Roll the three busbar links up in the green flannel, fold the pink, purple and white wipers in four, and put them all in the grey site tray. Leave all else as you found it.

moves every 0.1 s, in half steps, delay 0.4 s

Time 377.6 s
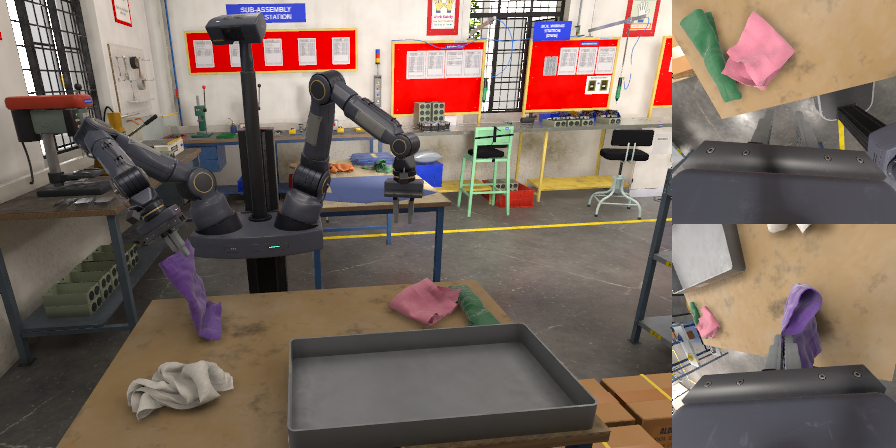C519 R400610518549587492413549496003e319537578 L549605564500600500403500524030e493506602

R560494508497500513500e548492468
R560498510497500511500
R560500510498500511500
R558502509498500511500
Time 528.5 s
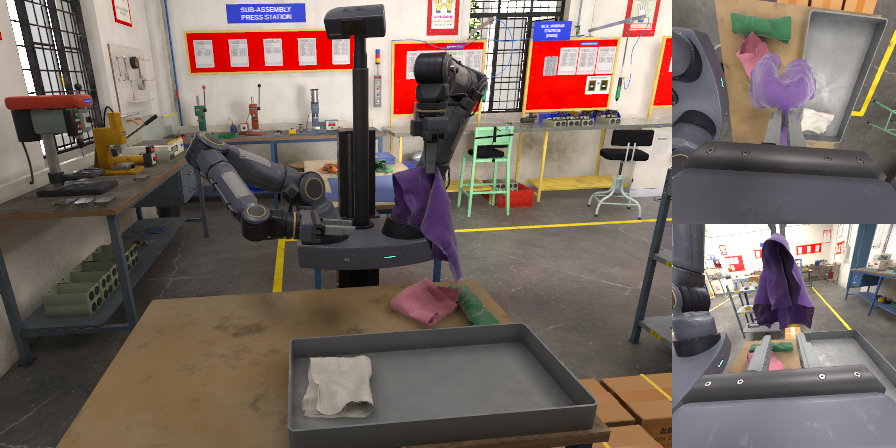C519 R510587502598512516516501401035e411547549 L556555509501600500511500401008e594508577

R557490482501480494500
R554490485501482494500
R545492489501486494493
R531494492501490496500
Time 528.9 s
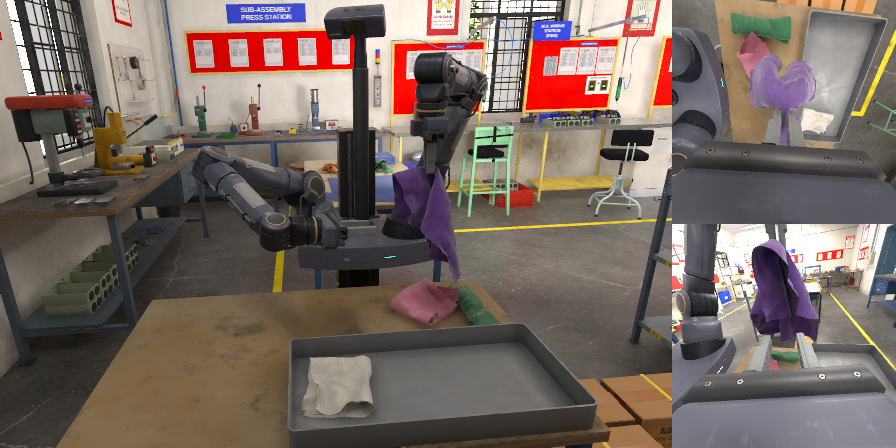C519 R522586499595507530530501405035e419555534 L556555509501600500511500401008e594508577

R519496495501494498500
R510496498
hold
R500498502
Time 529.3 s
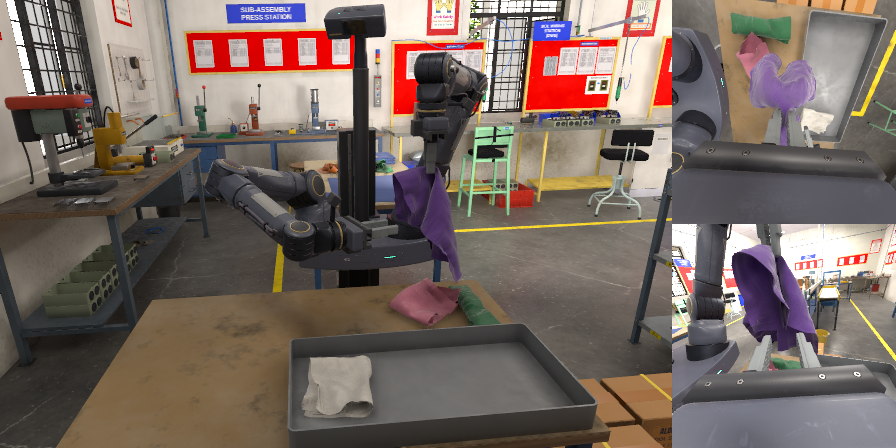C519 R534584494590502544544500410035e430561524 L557555509500600500511500401008e594508577

hold
hold
hold
R503498505
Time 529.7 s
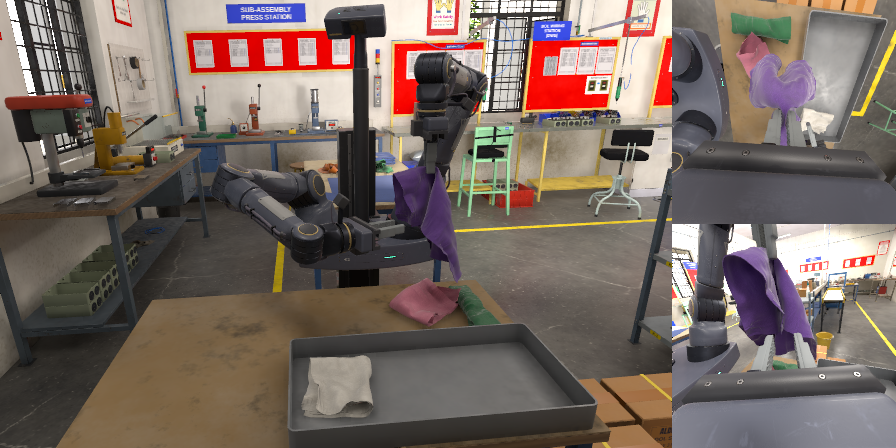C519 R537584493588500547547500412028e434563521 L557555509500600500511500401008e594507577

R506498507500502500495
R513500511500504500500
R516500515500508500500
R520500516500508500500
R520500516500506500497
R522498515500504500500
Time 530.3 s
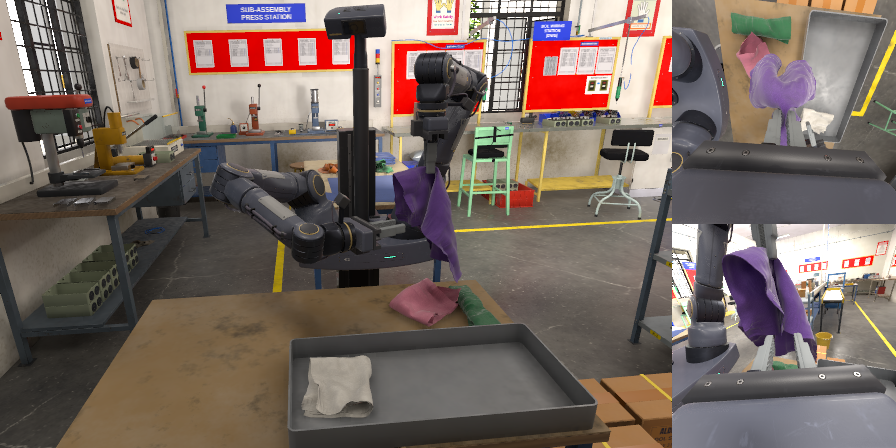C519 R537583494589500546546500411028e433562521 L557555509500600500511500401008e594508577

R522498515
R524498515
R526498514
R529498516
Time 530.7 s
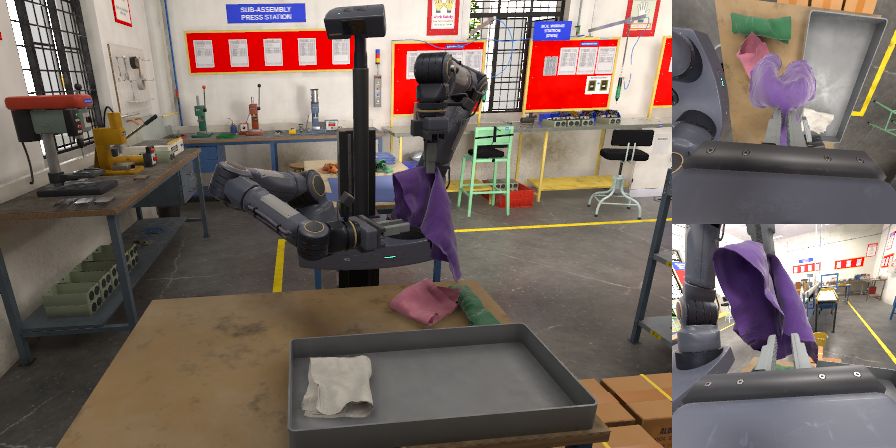C519 R542584496591500542542501409020e432562522 L557555509500600500511500401008e594508577

R526500514
R519500512
R514498507
R507498504
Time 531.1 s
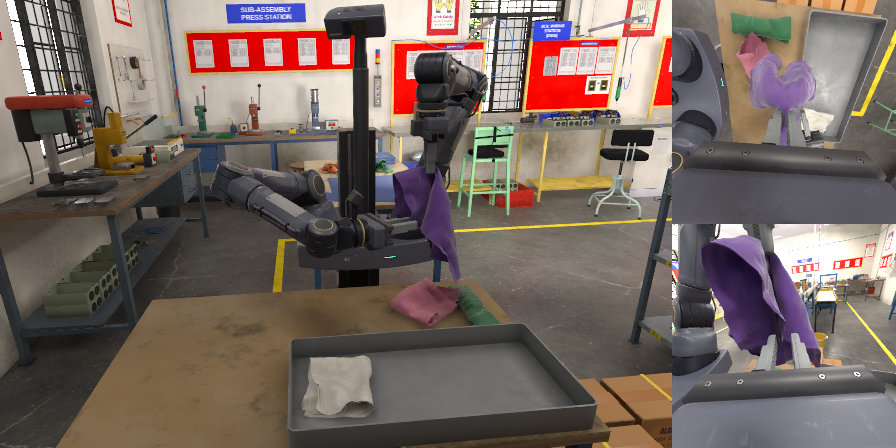C519 R547584499591500541541500409020e434561522 L557555509500600500511500401008e594508577

hold
hold
R499500502500500500495
hold
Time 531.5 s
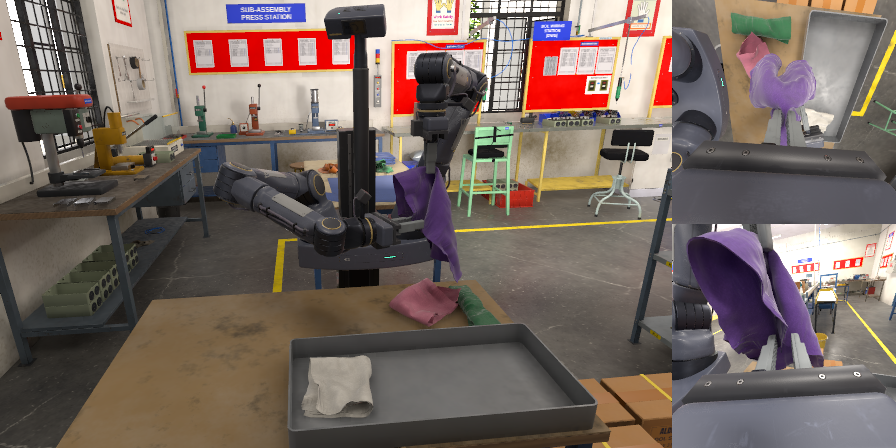C519 R551584501591500541541500409020e436562520 L557555509500600500511500401008e594508577

hold
R500498502
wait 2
R500498502498500500495
hold
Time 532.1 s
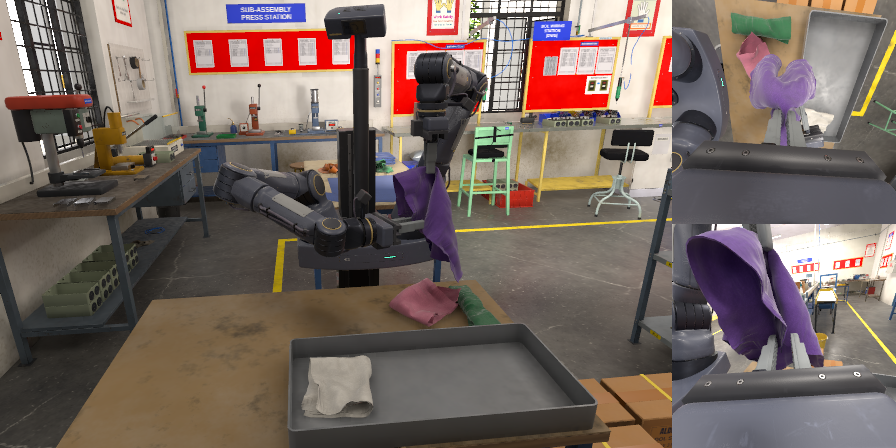C519 R551584501591500541541501409015e436562520 L557555509500600500511500401008e594508577

hold
R501500504500500500497
hold
R499498502500500500495
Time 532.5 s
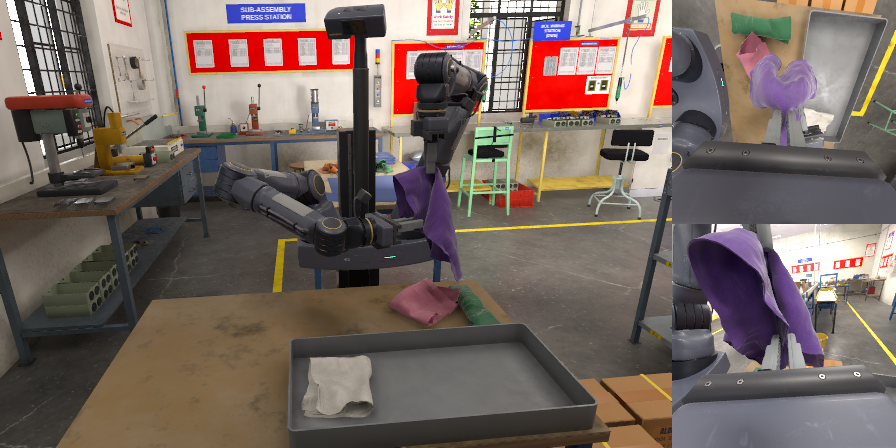C519 R551584501591500541541500409010e436562520 L557555509500600500511500401008e594508577

R499498502
hold
hold
hold
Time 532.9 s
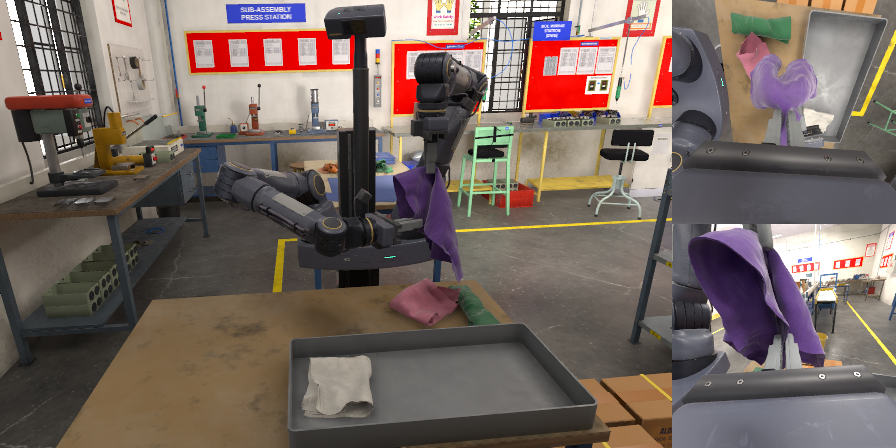C519 R551584501591501541541500409002e436562520 L557555509500600500511500401008e594508577

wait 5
R497492503500502500500 L499498504
R490482502 L499496504
R478468503499504502500 L497490503
R470456505497504505500 L494488501
R464444505498506507500 L492486502
R458436504498506507500 L494484501
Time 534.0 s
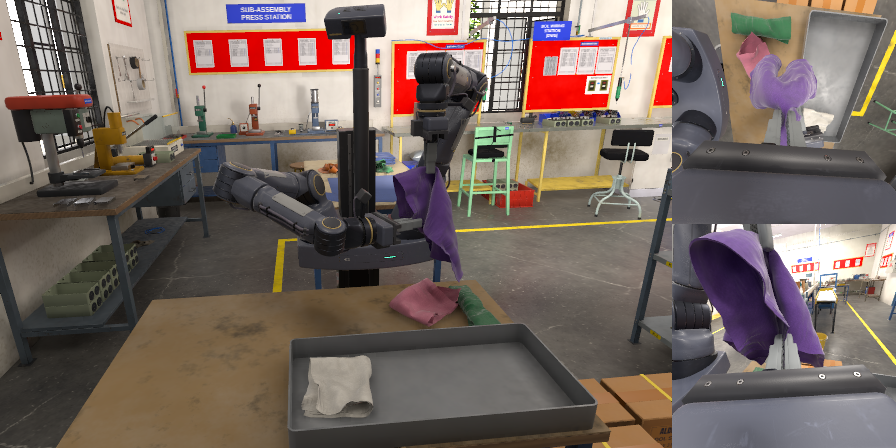C519 R550583501591500541541500409002e436561521 L557555509500600500511500401008e594508577

R454430505498506507500 L494482501
R454428505498508507500 L492484502
R456432506496508509500 L492484502
R458434506496508509500 L492486502
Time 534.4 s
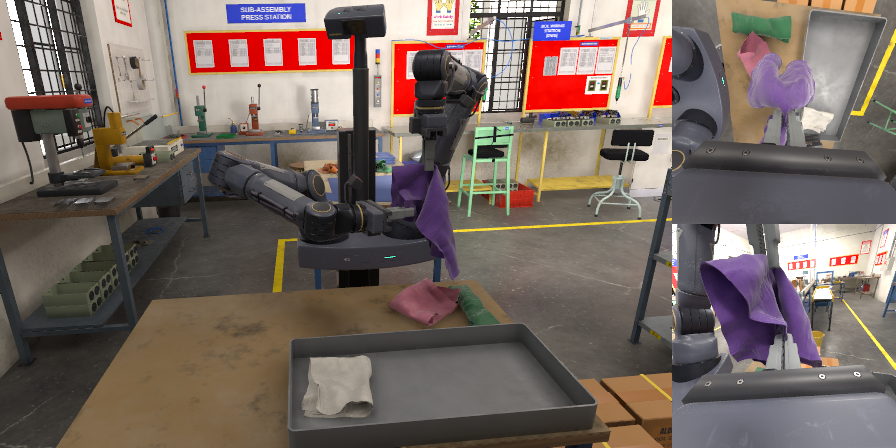C519 R546577501592503538538500408002e431554526 L556554509500600500511500401008e593508577

R464444505496506509500 L497488503
R470452505498506507500 L496488501
R481466505498506507500
R487476505498504507500 L499496502498500500504
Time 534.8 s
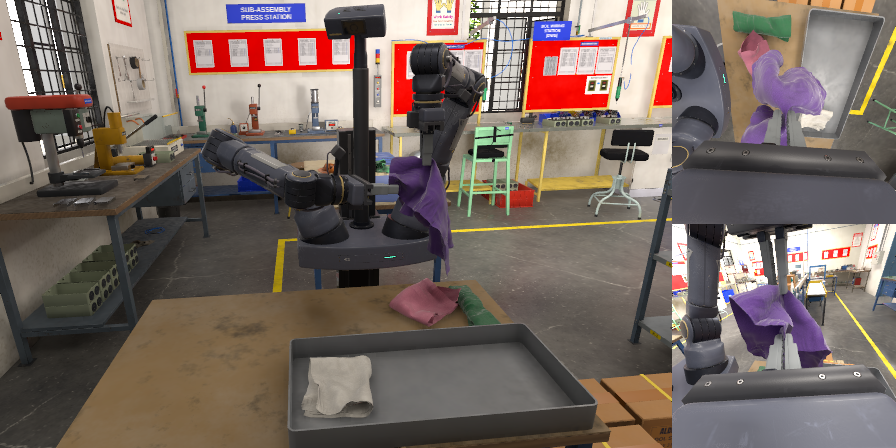C519 R536563501594509533533500406002e426541538 L554550509500600500511500401008e592508576

R493486504498502507500
R497490503498502507500 L503498503500500500513
R499492502498504507500
R499494502498504507500 L500498502500500500512
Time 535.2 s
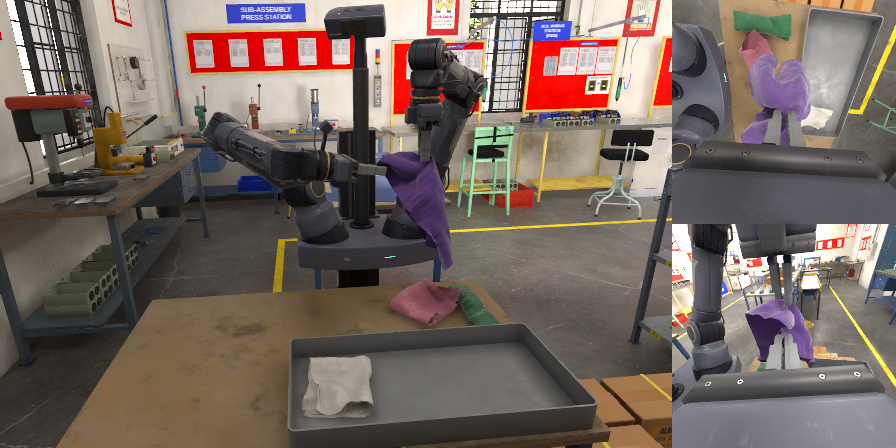C519 R529552502595516528528500404002e425532547 L553548509500600500511500401008e591508575

R499494504498502509500
R499494504498502509500
R499494504498502509500
R497494505496502509500 L503500503500500500510
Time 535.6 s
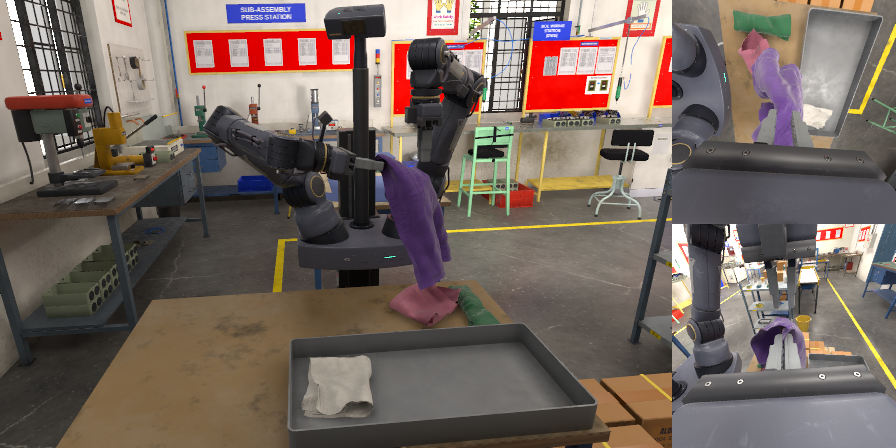C519 R528549503594521527527500404002e426529550 L553548509500600500511500401021e591508575

R495494505497502511500 L505500503500500502500
R495492505496504515500 L507500502499500506500
R493492506496504517500 L514500505498500511500
R489490507495504522500 L522500505498500517500
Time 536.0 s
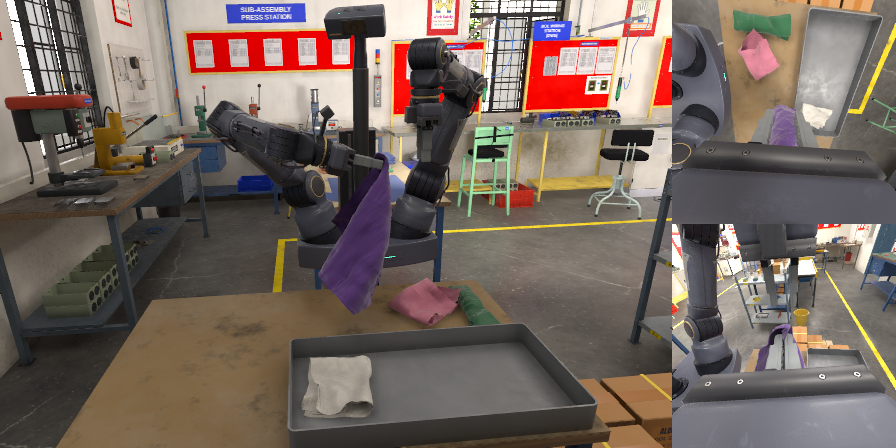C519 R527549503593527524525500403002e427526552 L553548509500600500511500401030e591508575

R485490508495504524500 L531502507497500521500
R485490508494504526500 L534502506496500528500
R483492506493504529500 L537502508495500532500
R483490508493504529500 L538502505496500534500
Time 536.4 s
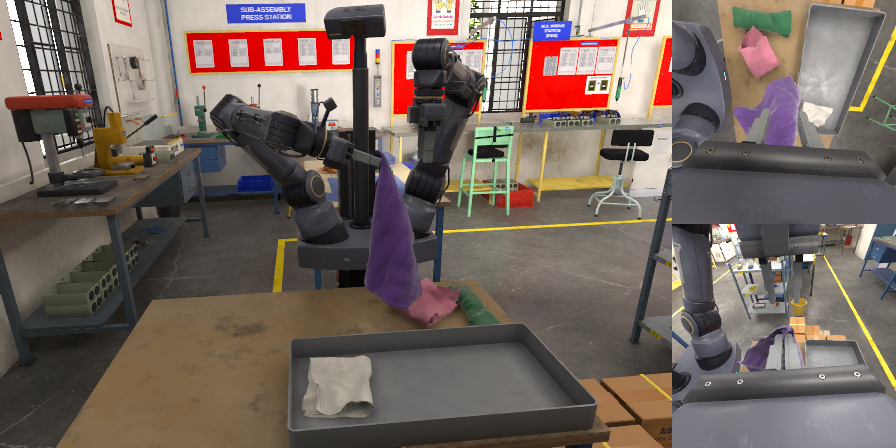C519 R526547503591535522523500403002e429522556 L553548509498600500511500401040e592508576

R485490506494504528500 L536504506496500534500
R485494506495504530500 L534506506498500533500
R489496505495504530500 L530506505497500532500
R491496504494502528500 L526508504495500530500
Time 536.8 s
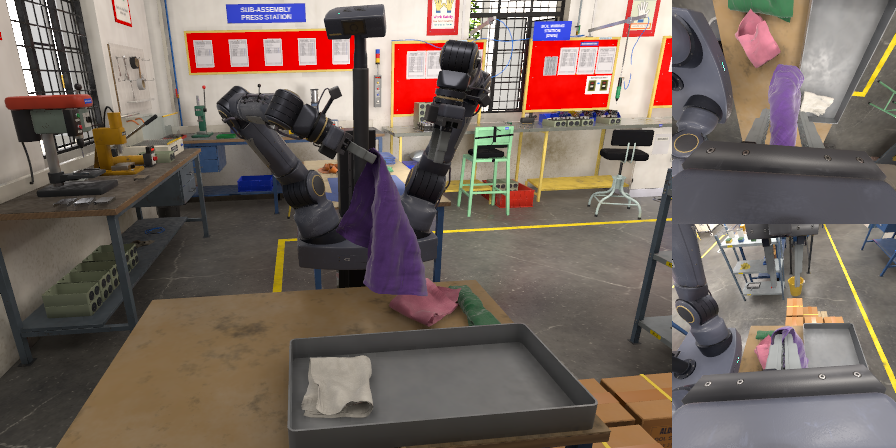C519 R523546504584551518521500402002e433517561 L559549510481598498511500401040e599507584

R495498503494502528500 L520512505495500530500
R494500501495502530500 L518520506497500530500
R496500501493504532500 L515532504498500533500
R496500501494504534500 L515542504496500536500
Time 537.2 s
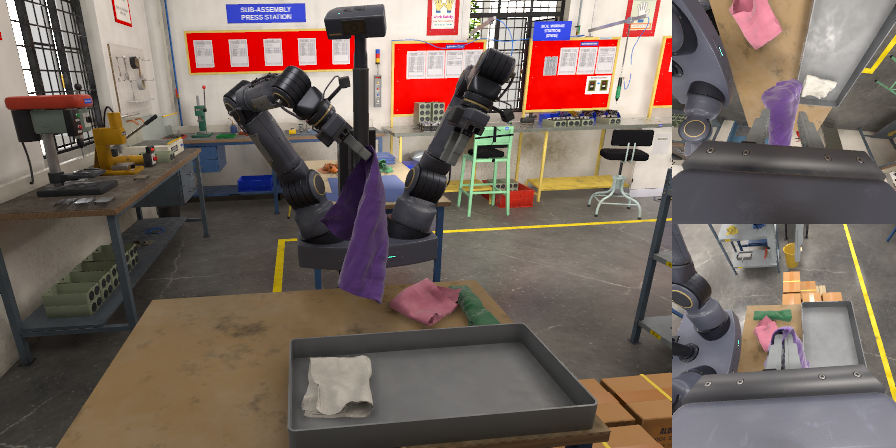C519 R520544505570570513518500402002e437514563 L568550510456590496511500401040e603507590

R496500501494504536500 L517550504496500536500
R494500501494502536500 L515554504496500536500
R495500503494502536500 L515560503497500538500e532518478
R497502503494504536500 L514560505494500536500
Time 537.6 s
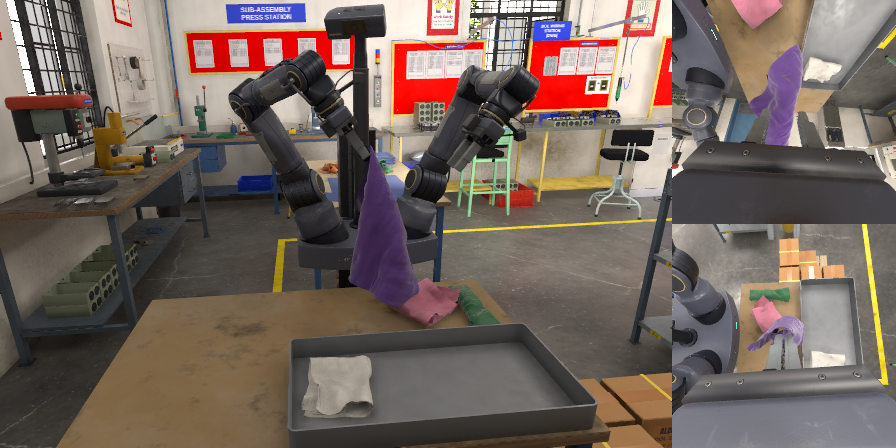C519 R518544505553584509516500401002e442513561 L571554511437577493511500401040e605507593

R497502503494504536500 L514562505496500536500
R497502503496502534500 L511562503496500534500
R496500501495502530500 L509560504497500532500
R496502501496504528500 L507554504496500528500
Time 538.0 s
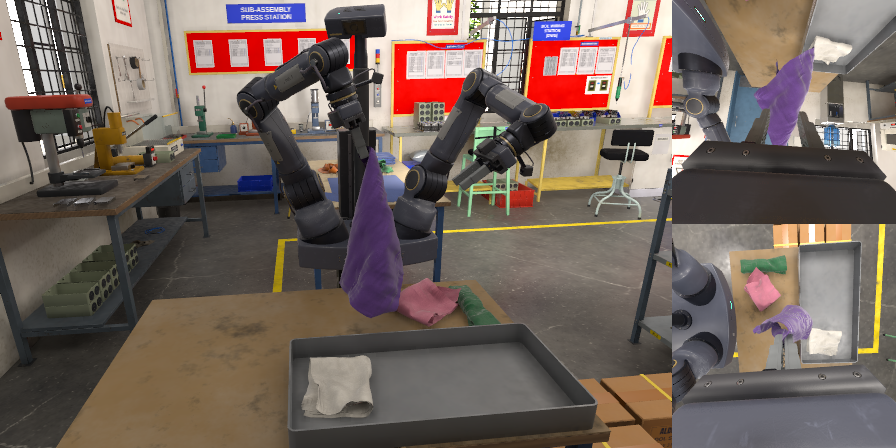C519 R518544505533594505515500401002e448512557 L575564511421561492511500401040e609510590

R497500503497502523500 L507546504497500523500
R497500505496502519500 L505538503496500519495
R497500503497502513500 L502528501499500513500
R497500503498500509500 L500516502500500508500
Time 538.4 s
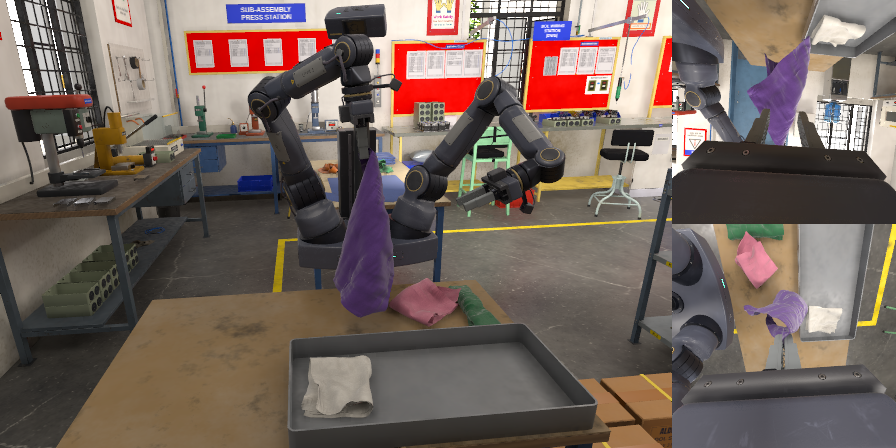C519 R517545505507600501512500401002e457512553 L578578511407536490511500401040e617516583

L499508502
hold
hold
hold
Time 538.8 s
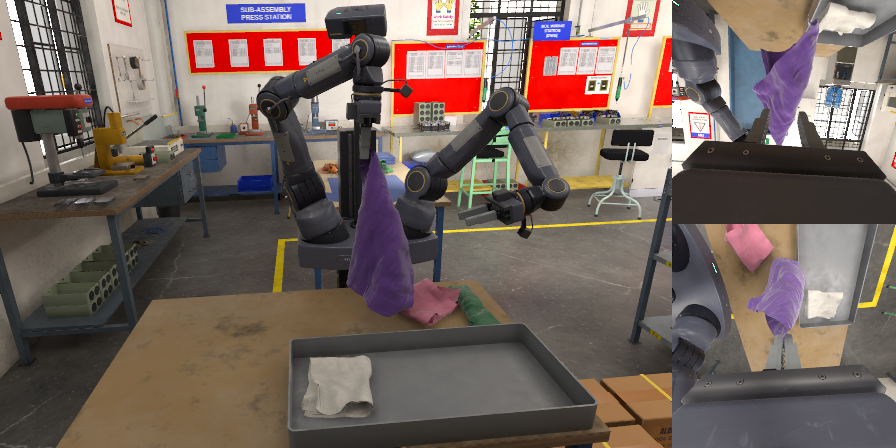C519 R517545505493600499511500401002e462512551 L579587512403522489511500401040e624523577

L499498502
hold
hold
hold
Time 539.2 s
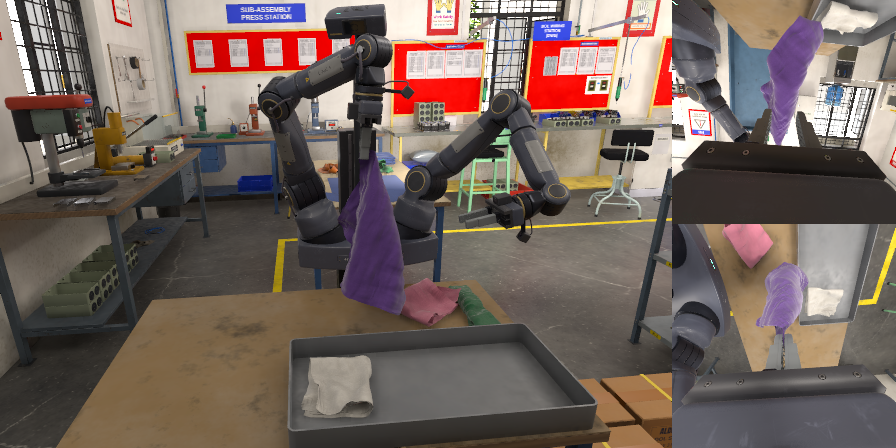C519 R517545505491600499511500401002e463512550 L579588512403521489511500401035e624524576

R497498503
R495498503 L494498501
hold
R494500501
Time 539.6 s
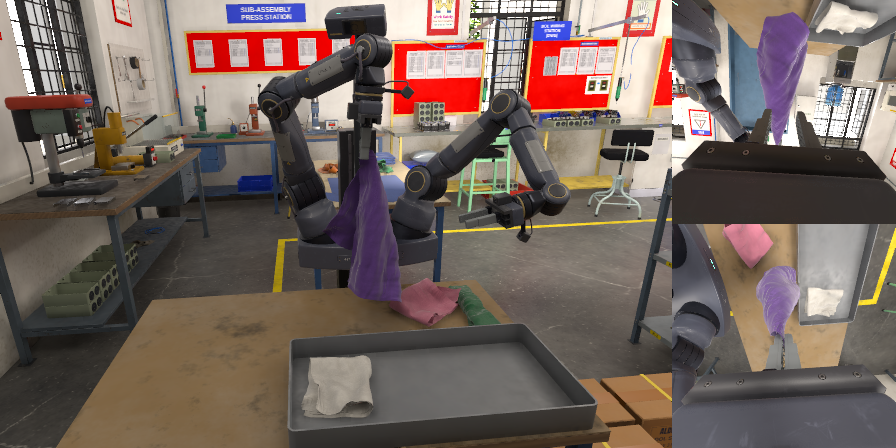C519 R517545505491600499511500401002e463512550 L579588512403521490511500401035e624524576

hold
hold
hold
hold
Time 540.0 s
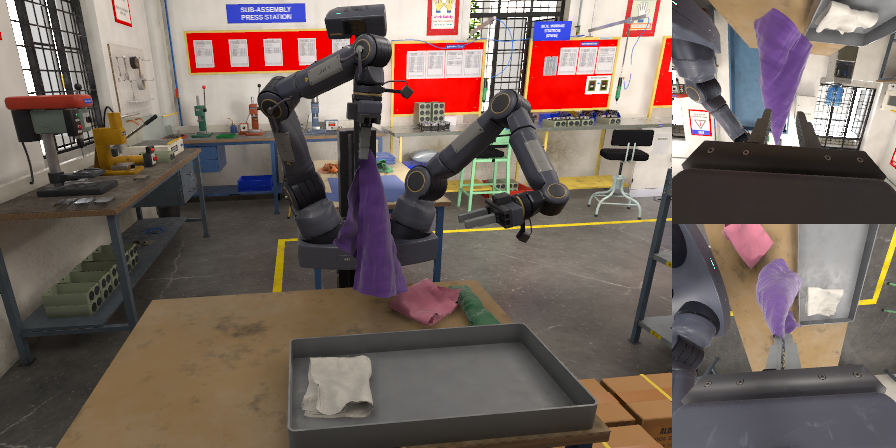C519 R517545505491600499511500401002e462512551 L579588512403521490511500401035e624524576

hold
hold
hold
hold
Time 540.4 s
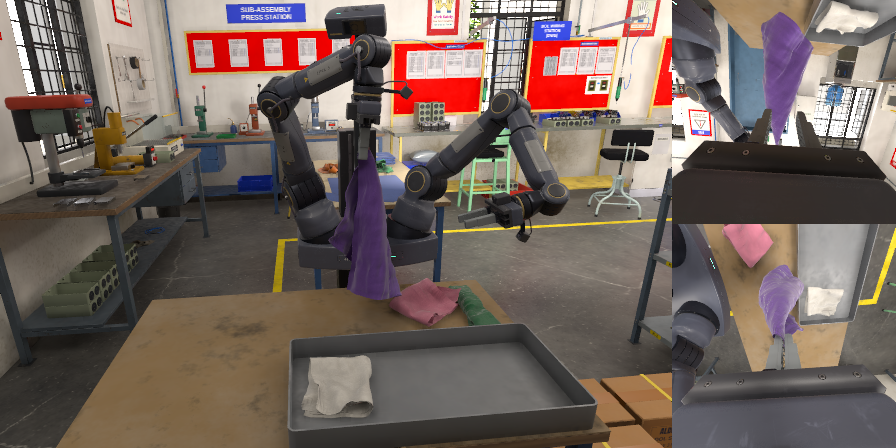C519 R516546505491600499511500401002e462512551 L579588512403521490511500401035e624524576

hold
hold
hold
hold
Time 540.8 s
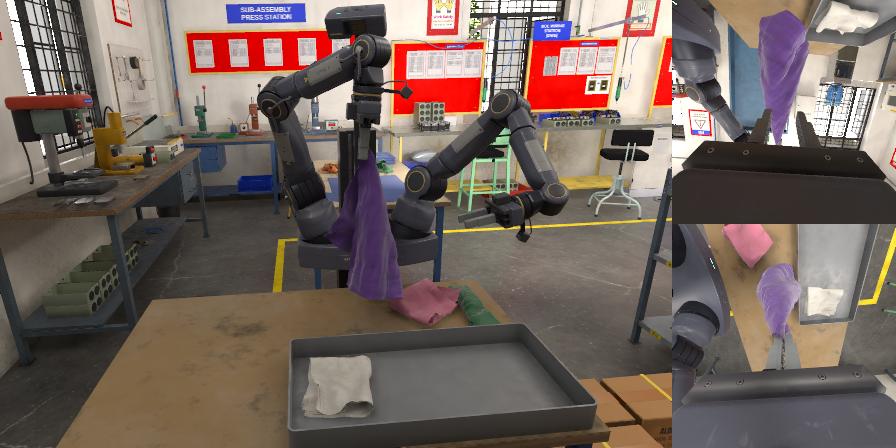C519 R516546505491600499511500401002e462512551 L579588512403521490511500401035e624524576

hold
hold
hold
hold
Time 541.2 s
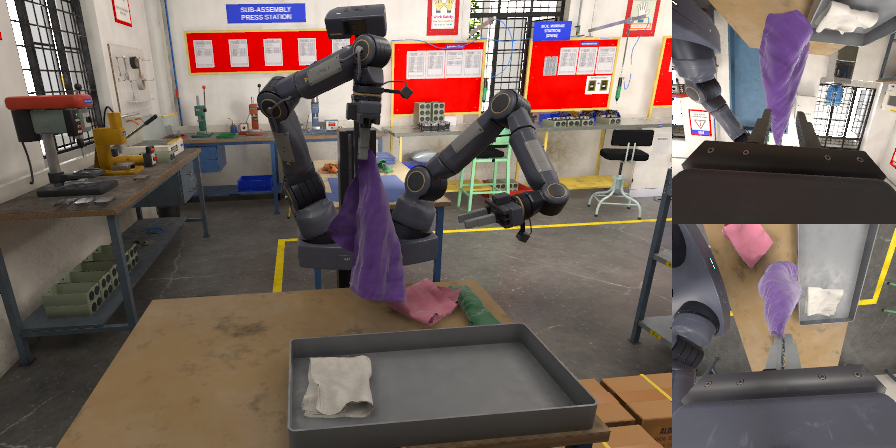C519 R516546505491600499511500401002e462512551 L579588512403521490511500401035e624524576

hold
hold
hold
R499498502
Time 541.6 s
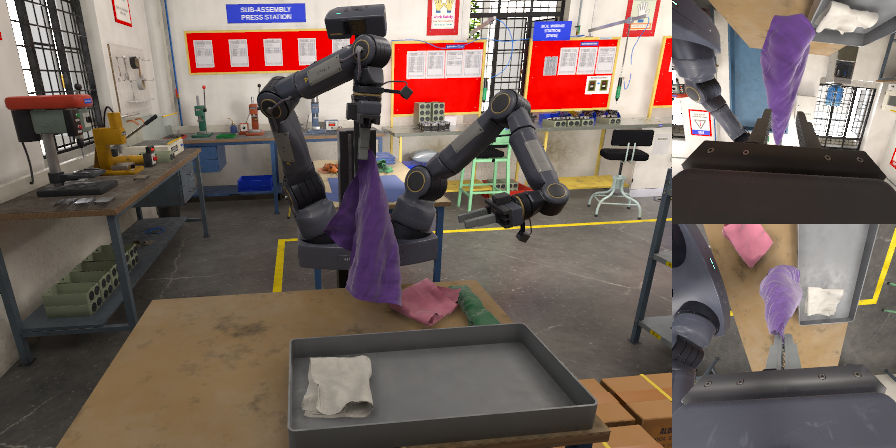C519 R516546505491600499511500401002e462512551 L579588512403521490511500401035e624524576

hold
hold
hold
hold
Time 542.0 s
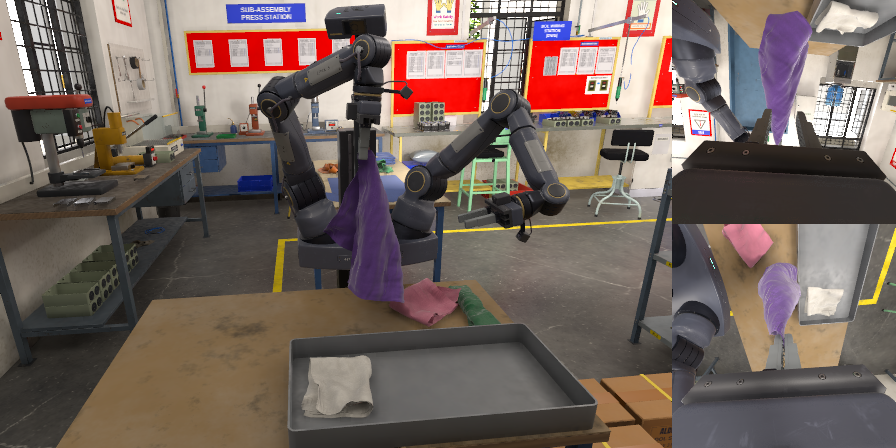C519 R516546505491600499511500401002e462512551 L579588512403521490511500401035e624524576

hold
hold
hold
hold
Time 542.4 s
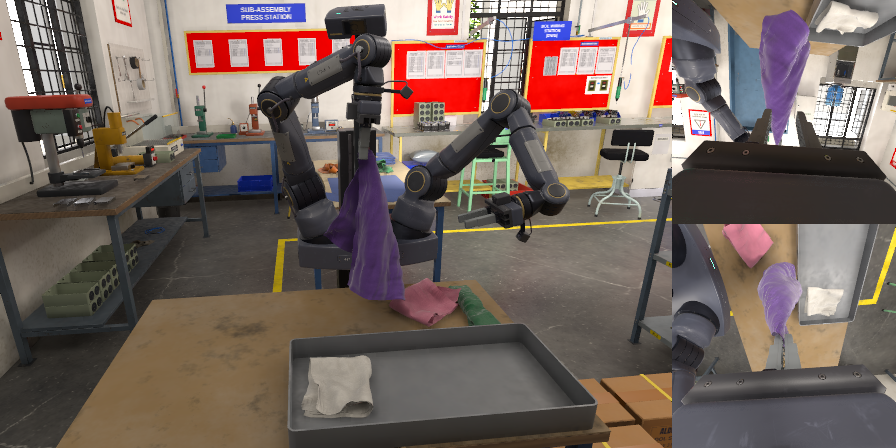C519 R516545505491600499511500401002e462512551 L579588512403521490511500401035e624524576

hold
hold
hold
hold
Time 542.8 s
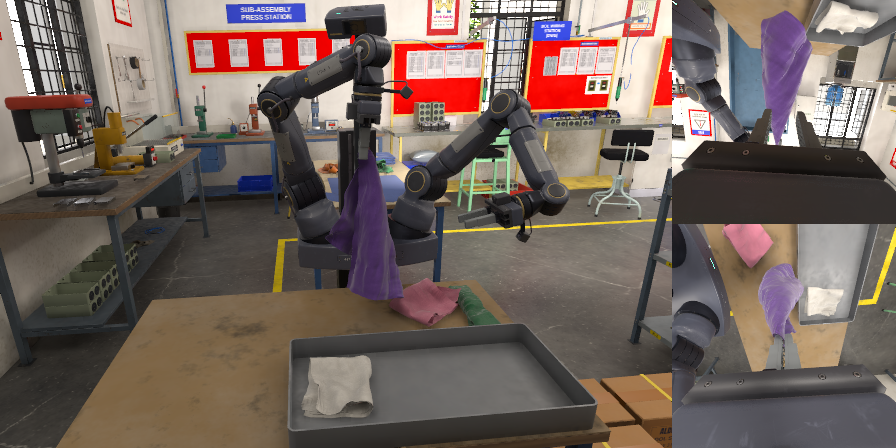C519 R516545505491600499511500401002e462512551 L579588512403521490511500401035e624524576

hold
hold
hold
hold
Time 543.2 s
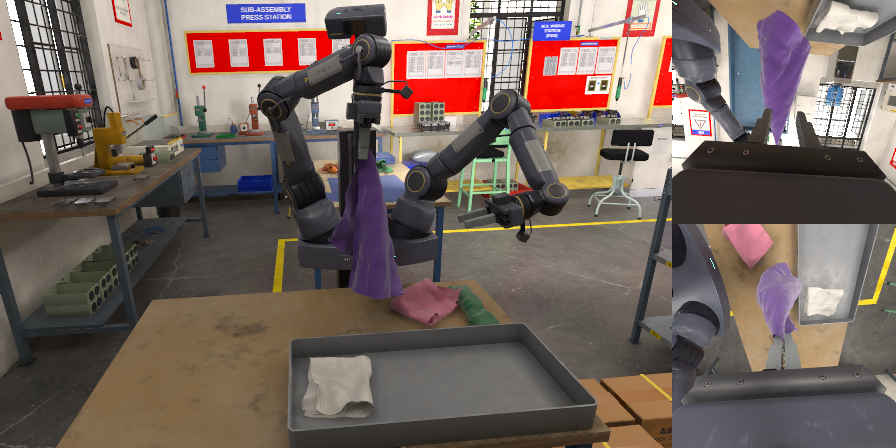C519 R516545505491600499511500401002e462512551 L579588512403521490511500401035e624524576

hold
hold
hold
hold
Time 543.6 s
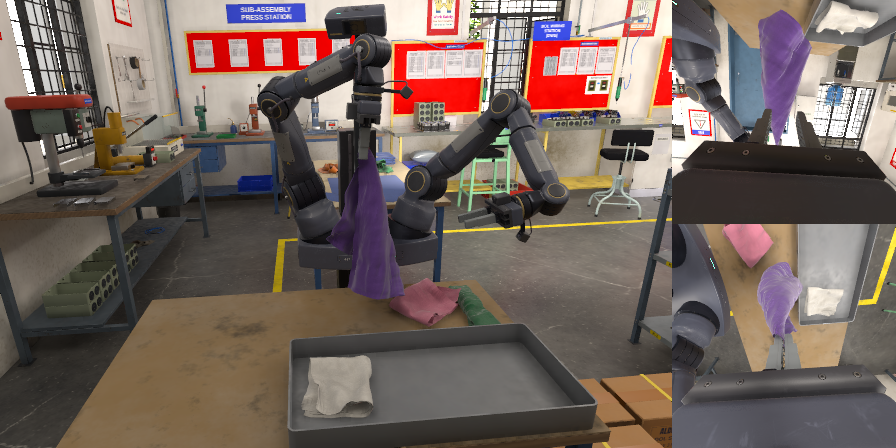C519 R516545505491600499511500401002e462512551 L579588512403521490511500401035e624524576

hold
hold
hold
hold
